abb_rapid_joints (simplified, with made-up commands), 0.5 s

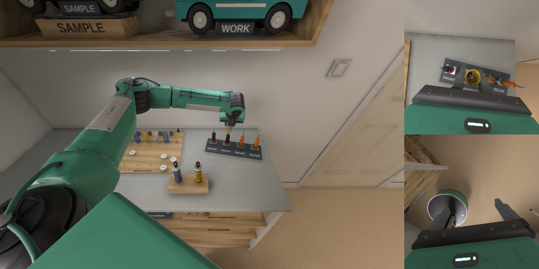R joints 11 78 -16 125 -102 93 -142, 413 -429 145, 0 0 -100, 0 -100 0, 110. L joints 91 36 -102 87 62 -72 -98, 748 242 169, 45 20 -87, 40 -92 0, 28. Torso joints 661. Base. Head 31 41. Camera 127 42 659, 64 38 -66, 51 -86 0
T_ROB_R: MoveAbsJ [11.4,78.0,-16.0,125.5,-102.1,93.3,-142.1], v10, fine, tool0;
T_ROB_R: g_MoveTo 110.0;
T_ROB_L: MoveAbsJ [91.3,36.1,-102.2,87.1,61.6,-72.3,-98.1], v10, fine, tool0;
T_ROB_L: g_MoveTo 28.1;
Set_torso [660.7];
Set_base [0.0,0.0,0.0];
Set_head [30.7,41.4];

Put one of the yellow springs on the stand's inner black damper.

T_ROB_L: MoveAbsJ [89.3,35.6,-102.7,86.4,59.8,-70.8,-97.1], v50, fine, tool0;
T_ROB_L: g_MoveTo 0.1;
Set_base [0.0,-0.1,0.0];
Set_head [30.5,41.4];
